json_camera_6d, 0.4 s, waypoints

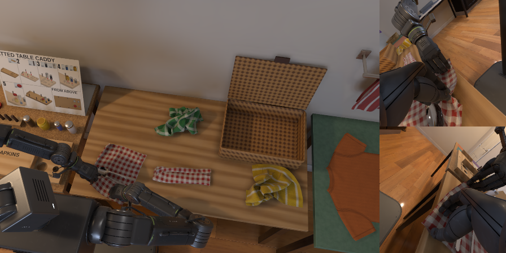R -317 323 1412, -6 43 90, -95 -29 8, 33, tips 12 16 104, 17 62 106, 3 63 106, -11 63 102, -23 64 91. L -435 243 1391, -4 55 84, -95 -27 13, 0, tips 11 -34 106, 16 -43 105, 4 -41 107, -11 -39 103, -23 -40 92. Base. Camera 1420, 1 -45 -89
{"right": {"position": [-0.317, 0.323, 1.412], "rotation": [-0.297, 0.852, -0.431, -0.953, -0.293, 0.078], "gripper": 0.033, "thumb": [0.012, 0.016, 0.104], "index": [0.017, 0.062, 0.106], "middle": [0.003, 0.063, 0.106], "ring": [-0.011, 0.063, 0.102], "little": [-0.023, 0.064, 0.091]}, "left": {"position": [-0.435, 0.243, 1.391], "rotation": [-0.300, 0.792, -0.532, -0.953, -0.271, 0.134], "gripper": 0.000, "thumb": [0.011, -0.034, 0.106], "index": [0.016, -0.043, 0.105], "middle": [0.004, -0.041, 0.107], "ring": [-0.011, -0.039, 0.103], "little": [-0.023, -0.040, 0.092]}, "base": [0.000, 0.000, 0.000]}

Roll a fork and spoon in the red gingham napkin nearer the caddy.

{"right": {"position": [-0.317, 0.325, 1.415], "rotation": [-0.297, 0.851, -0.432, -0.952, -0.296, 0.072], "gripper": 0.018, "thumb": [0.012, 0.023, 0.105], "index": [0.017, 0.050, 0.106], "middle": [0.004, 0.053, 0.106], "ring": [-0.011, 0.054, 0.102], "little": [-0.023, 0.055, 0.092]}, "left": {"position": [-0.435, 0.242, 1.391], "rotation": [-0.300, 0.792, -0.532, -0.953, -0.271, 0.135], "gripper": 0.000, "thumb": [0.014, -0.054, 0.098], "index": [0.017, -0.032, 0.101], "middle": [0.004, -0.034, 0.103], "ring": [-0.011, -0.039, 0.103], "little": [-0.023, -0.040, 0.092]}, "base": [0.000, 0.000, 0.000]}
